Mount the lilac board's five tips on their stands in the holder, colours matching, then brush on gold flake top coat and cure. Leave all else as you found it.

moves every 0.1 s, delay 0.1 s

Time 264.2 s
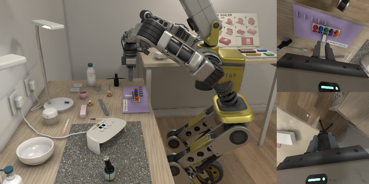C524 R509599637500600500438500422035e570575659 L488613536499600500508501400016e509540469

B504500500
B505500500
B505500500
B505500500
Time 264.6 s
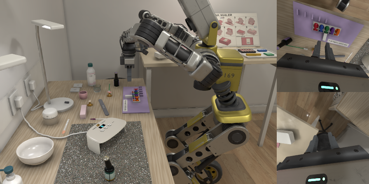C524 R507599637500600500438500422035e568575659 L486613536500600500508501400016e507540469

B505500500
B505500500
B505500500
B504500500
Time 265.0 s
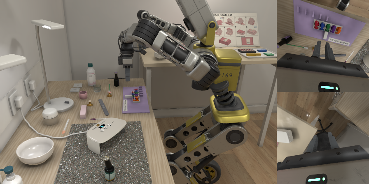C524 R505599638500600500438500422035e566575660 L484613537499600500508501400016e505540470

B504500500
B496500500
B490500500
B490500500
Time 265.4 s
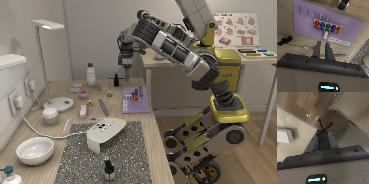C524 R507599637500600500438500422035e568575660 L485613536500600500508500400016e506540470

hold
hold
hold
hold
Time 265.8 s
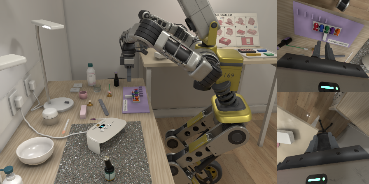C524 R508599637500600500438500422035e569575659 L486613536499600500508501400016e507540469

hold
hold
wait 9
B498500500
B496500500
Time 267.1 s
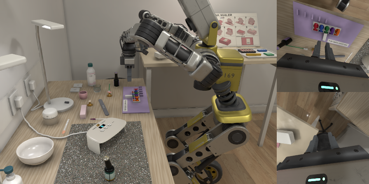C524 R508599637500600500438500422035e569575659 L487613536500600500508501400016e508540469

B494500500
B495500500
L500500498500501500526 B502500500
L499500493500502500500
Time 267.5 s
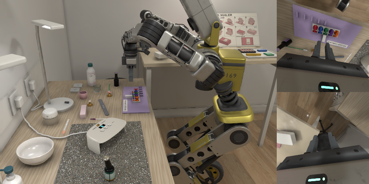C524 R509599637500600500438500422035e571575659 L488612535499600501507501400031e509540469

L497500484500505500500
L498498470501509500500
L498498459501512499500
L496499452501514499500e512507455
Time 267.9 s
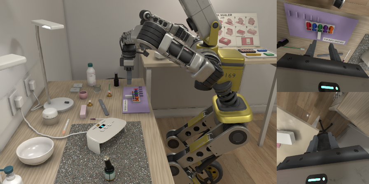C524 R509599637500600500438500422035e570575659 L486612521500600502493502400042e510542457

L496498449501516500500e516508454
L497498448501516500500e518512454
L496499447501516499500e519516456
L496498447500516499500e521517460
